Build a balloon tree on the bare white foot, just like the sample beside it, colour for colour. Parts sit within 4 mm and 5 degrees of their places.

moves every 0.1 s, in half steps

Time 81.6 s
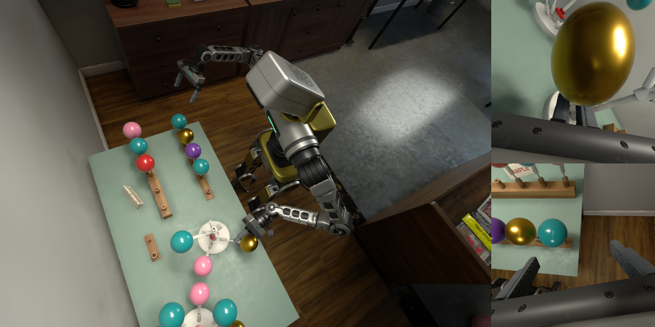C563 R463741455460584463432499573110e546717508 L535778288428527436437435543010e637733304

L484518505
L484520505
L487518504501502503500
L492514503502502505500
L496508503
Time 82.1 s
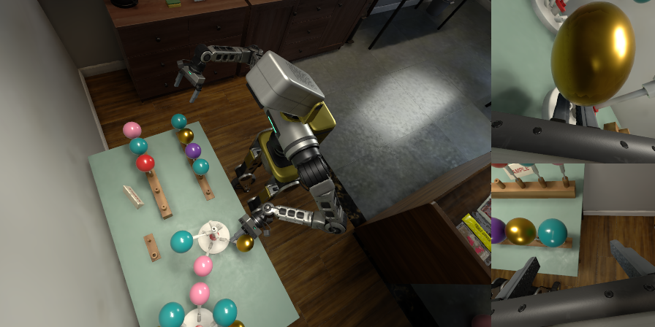C563 R463741455460584463432499573110e546717508 L531783289427526436439433543010e634738306

hold
hold
L500500500502500501526
hold
L500500500
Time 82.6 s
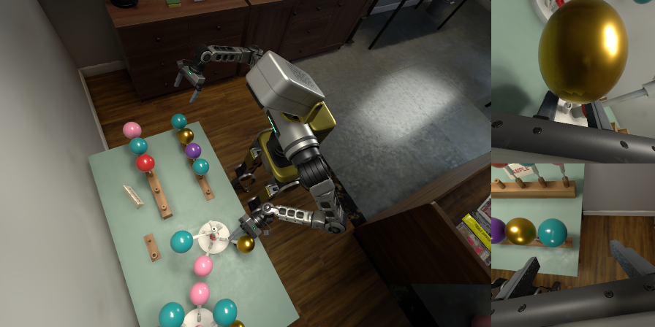C563 R463741455460584463432499573110e546717508 L531783289427526436439433542036e634738307

hold
hold
hold
L519494516
L533486532498502499500
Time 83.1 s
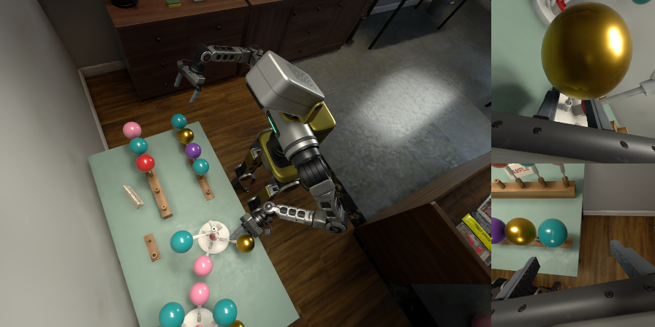C563 R463741455460584463432499573110e546717508 L534782291427526437439433542036e635737307

L518476548495508497500
L491468554491516495500e505494496
L460462560488524494500e487506491
L437458562484530492500
L423458564483532489500
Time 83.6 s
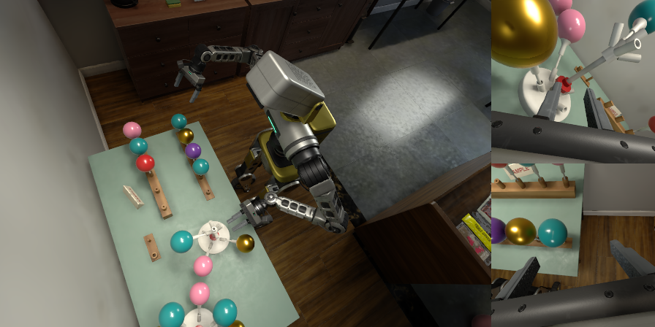C563 R463741455460584463432499573110e546717508 L526773307417524449446442561036e635737307

L418462564483532489500
L419466562485534490500
L420470560485534490500e438530480
L419472557482534491500e430528475
L420476556482534491500e422524476
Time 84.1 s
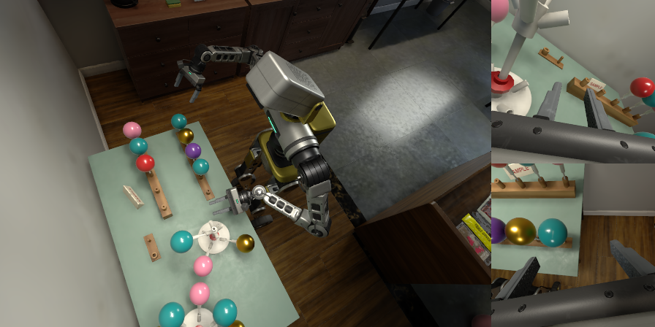C563 R463741455460584463432499573110e546717508 L504764323408526472463458583036e620746304

L423480555483534489500e417516473
L423484555485534490500e411512472
L421486554485534490500e405506474
L421488554483532489500e400498476
L422490552483532489500e397490477
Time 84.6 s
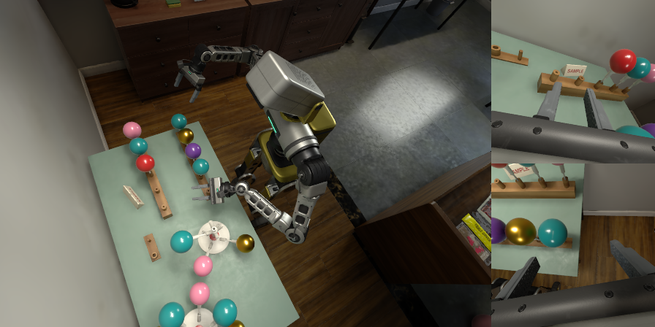C563 R463741455460584463432499573110e546717508 L483760338406533496487474596036e596748298

L420496551483534489500
L417500552485534490500
L417502552485534490500
L417506552485534490500
L416510551483532489500
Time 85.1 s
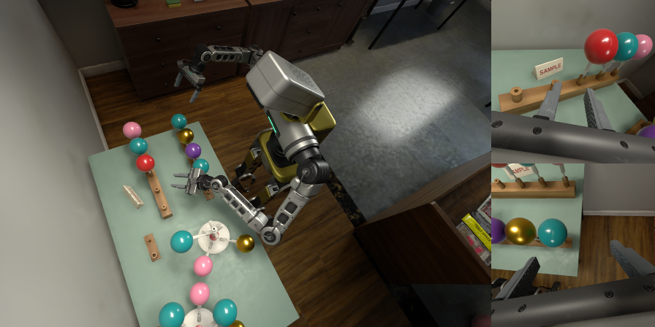C563 R463741455460584463432499573110e546717508 L460761351411542519515488598036e568742295

L413518552483532489500
L414524550483532489500
L421530545487528491500
L434530536488522492500e420444529
L463520519494514495500
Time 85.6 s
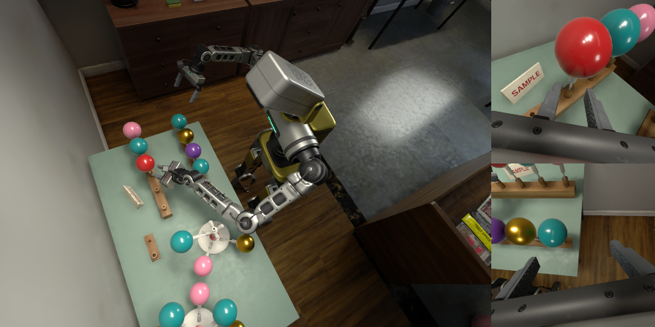C563 R463741455460584463432499573110e546717508 L440767363421552533538499592036e542728302

L487508504
hold
hold
L482512509
L465526516
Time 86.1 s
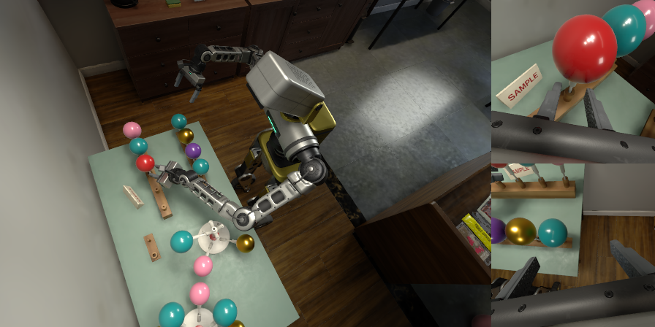C563 R463741455460584463432499573110e546717508 L437770364422553534539499592036e538726304

L460528518
L466522514
L475516510
L485512508
L491506504
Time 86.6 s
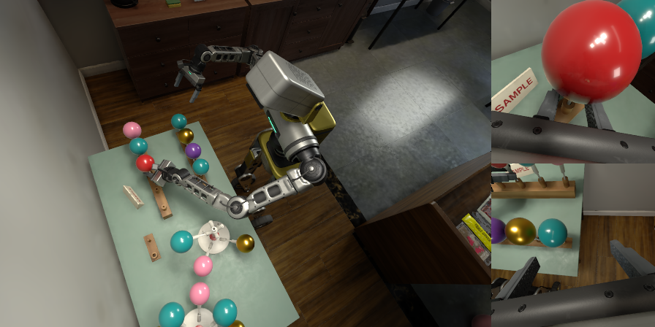C563 R463741455460584463432499573110e546717508 L430775368422553534540499592036e532725313

hold
hold
hold
L500500500500500500464
hold
hold
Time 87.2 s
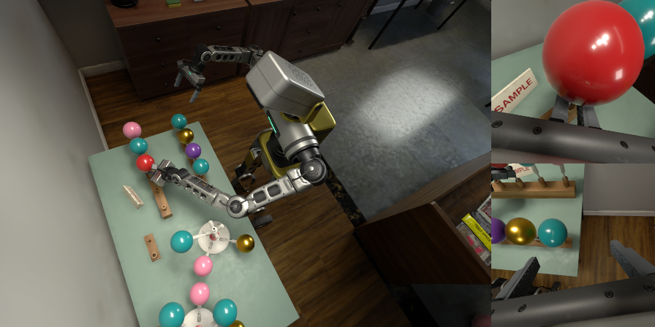C563 R463741455460584463432499573110e546717508 L430775367422553534539499592012e532725314

hold
hold
hold
L500484500
L500468500
L501456498
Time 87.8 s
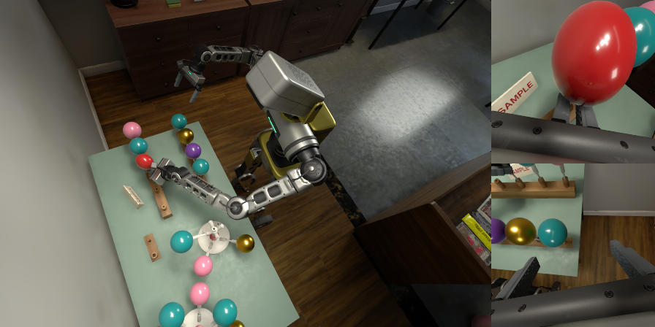C563 R463741455460584463432499573110e546717508 L430770368422553534539499592010e532724313

L504454497
L510452489
L521454477
L536460460501502498500
L550464447499504497500e533472422
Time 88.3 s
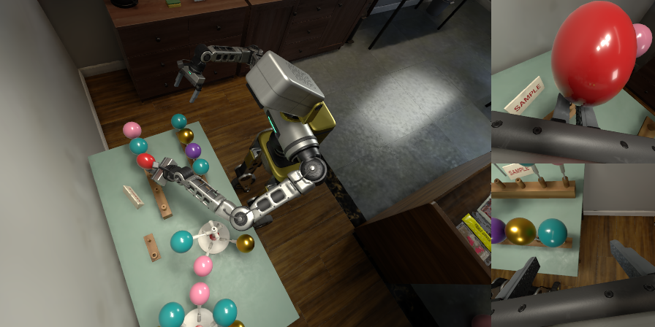C563 R463741455460584463432500573110e546717508 L436758361423553535540499592010e535720302

L561468437497506496500
L570470433499508497500
L576468431499508497500
L576466431500508496500
L575464433500508496500
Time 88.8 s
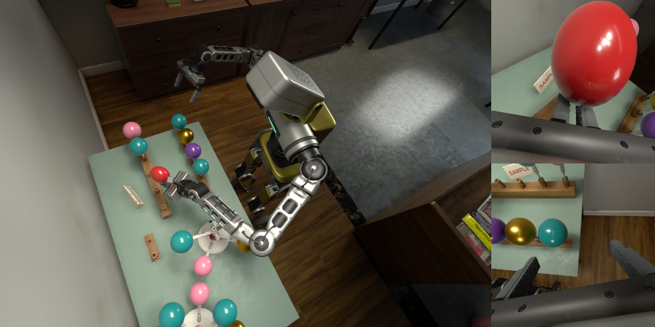C563 R463741455460584463432500573110e546717508 L455749343426556539546498589010e550711280

L575464433499508497500
L577462434499510497500
L576458435502510496500
L573456436502508496500
L573454436502508496500
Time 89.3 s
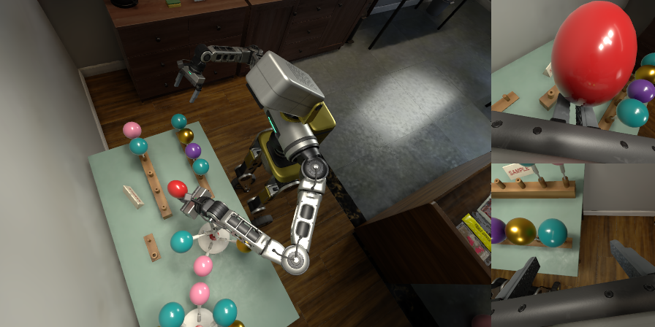C563 R463741455460584463432500573110e546717508 L475738326431557544552497585010e572697266

L574454434504508497500
L572452433503508499500
L569452434503508499500
L569452434503508499500
L567456435503508499500
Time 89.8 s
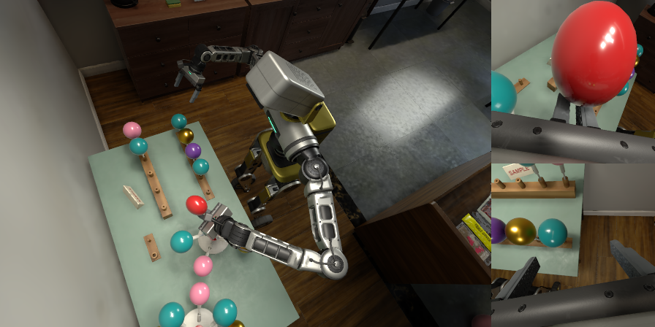C563 R463741455460584463432500573110e546717508 L494725308435557550558494582010e597689262

L563462438504508500500
L555474445504506500500
L543488455503504499500
L529508470
L517524484
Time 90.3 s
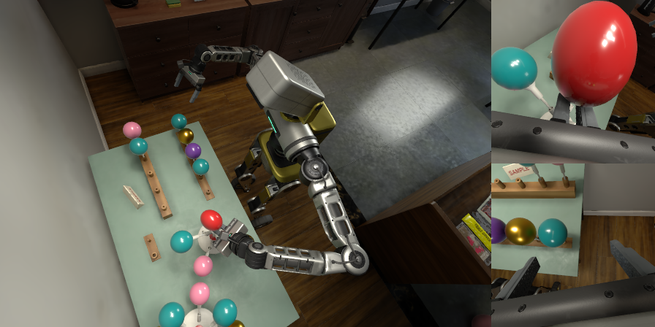C563 R463741455460584463432499573110e546717508 L506722297437556554561492579010e612686265

L507522495
L501508498500502500500
L500502500
hold
hold
L500504500
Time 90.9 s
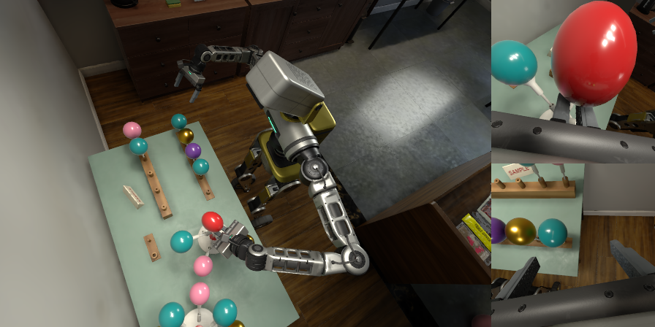C563 R463741455460584463432499573110e546717508 L507724297438556554562492578010e612686265

L500510500502500501500
L500516500
L500520500
L502524501
L502526501
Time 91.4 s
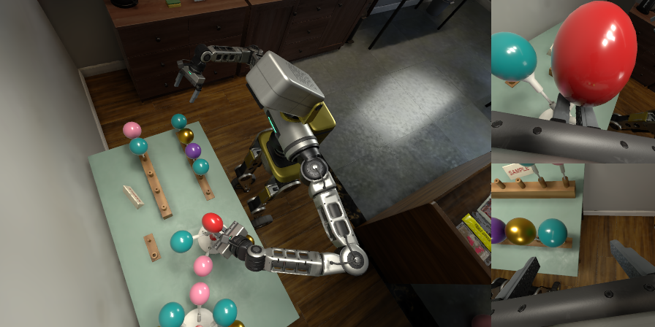C563 R463741455460584463432499573110e546717508 L507729297438556555562492578010e612686265

L503522499
L503516499
hold
L500502500
hold
hold
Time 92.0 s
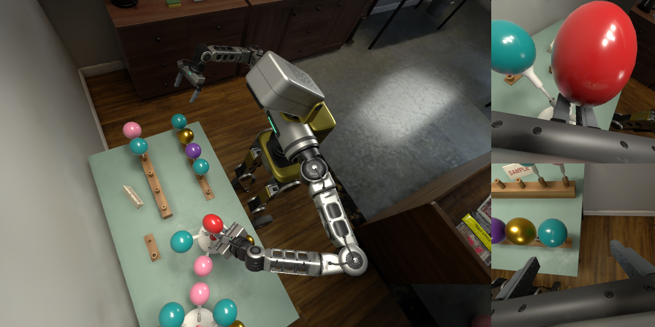C563 R463741455460584463432499573110e546717508 L507732297438556555562492578010e612687265

L500500500500500500526
hold
hold
hold
hold
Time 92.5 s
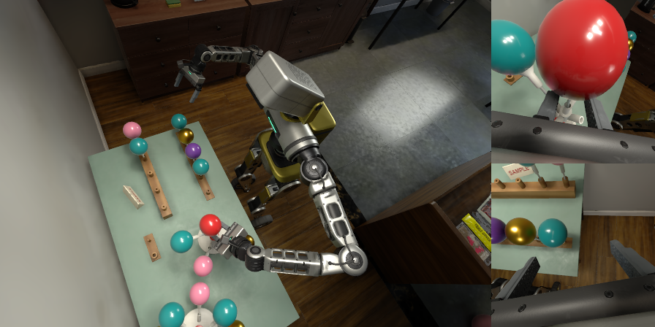C563 R463741455460584463432499573110e546717508 L507732297438556555562492578036e612687265

hold
hold
L513486488
L530476477
L545480482500498500500
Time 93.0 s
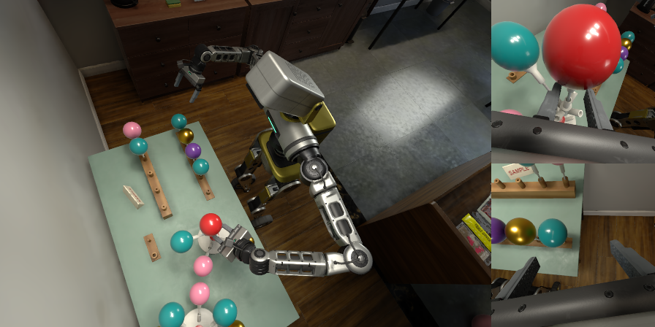C563 R463741455460584463432499573110e546717508 L511729294437556555561492579036e615685266

L552496500
L550520530e545490518
Re499494502 L543542556
L531554572
L523560579
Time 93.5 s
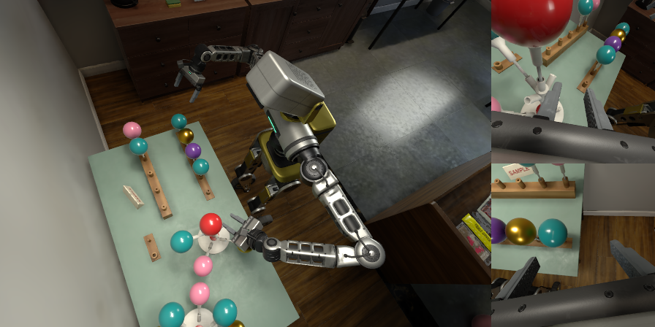C563 R463741455460584463432499573110e546716508 L522738306437556554561492579036e624682270

L514562583
L505558583
L497550572500502500500
L493542562
L492536555
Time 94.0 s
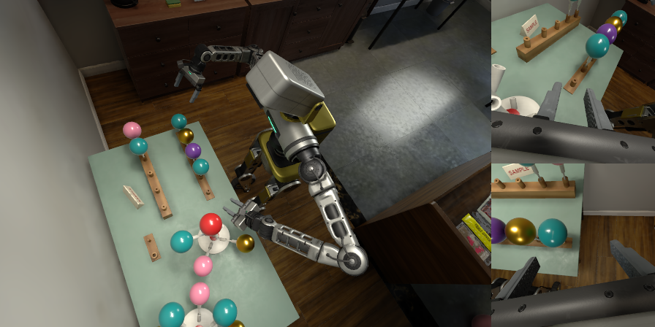C563 R463741455460584463432499573110e546716508 L523752325437555555562492578036e615687266

L492532547500502500500
L491526540
L490526537
L487524538500500500500
L484530545499502502500
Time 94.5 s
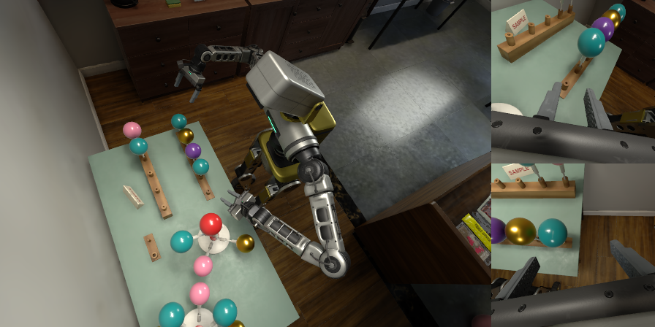C563 R463741455460584463432499573110e546716508 L520759337438555556563492577036e605697264

L474540561
L461548572500500504500
L452548577500498504500
L448548575497498505500
L445546573495498506500
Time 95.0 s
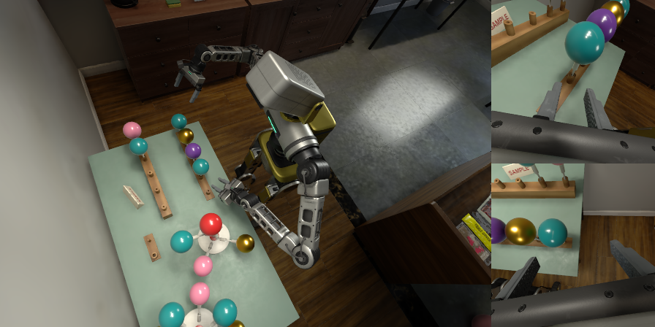C563 R463741455460584463432499573110e546716508 L508772356436553555563495578036e593723273

L444544566495496504500
L445538555497496505500
L458530539
L479514519
hold
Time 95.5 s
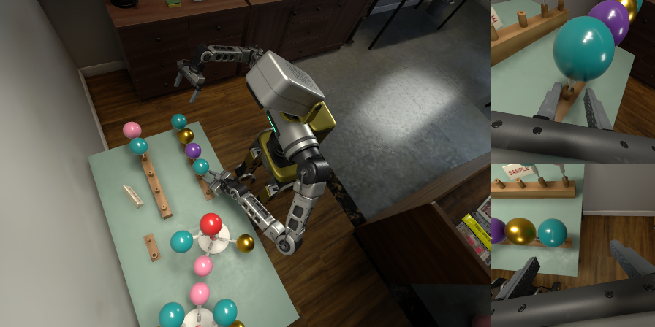C563 R463741455460584463432499573110e546716508 L498779367433552553562498579036e583739285

hold
hold
hold
L485512512
L468526524
L464528527499500502500
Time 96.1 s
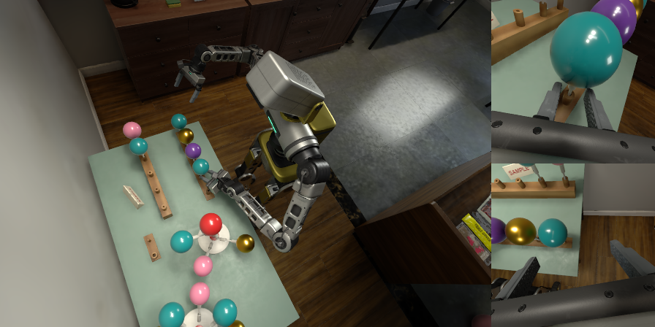C563 R463741455460584463432499573110e546716508 L493782370433552553562498579036e580741288

L471522521
L480516517
L485512512
hold
hold
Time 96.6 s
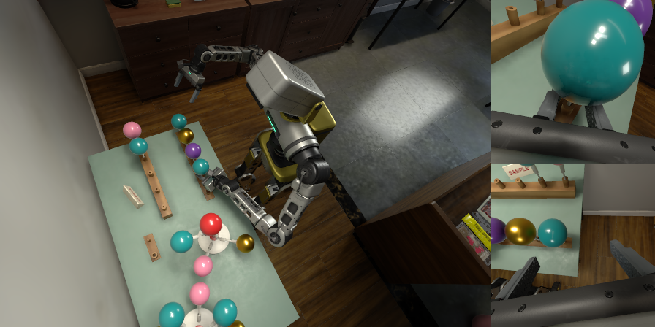C563 R463741455460584463432499573110e546716508 L489786373433552553562499579036e575744293

hold
L500500500
L500500500498500499464
hold
hold
hold
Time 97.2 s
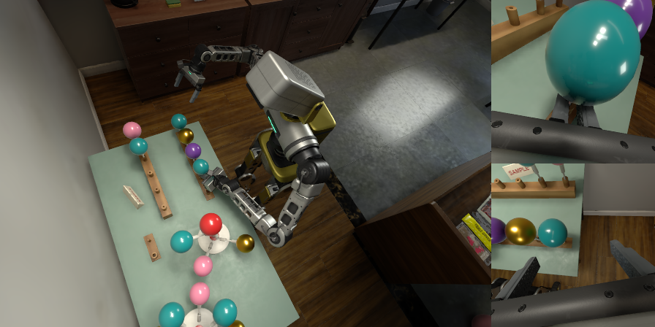C563 R463741455460584463432499573110e546716508 L489786373433553553562499579012e575743293

hold
hold
hold
L500484500
L500466500
L500456500
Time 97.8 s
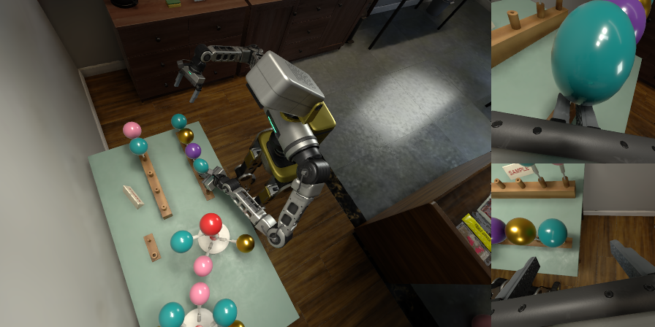C563 R463741455460584463432499573110e546716508 L489782373433553553562500579010e575743292

L501452498502500501500
L507446486504500506500
L515442471507500513500
L525440456509500518500
L532436447511500519500
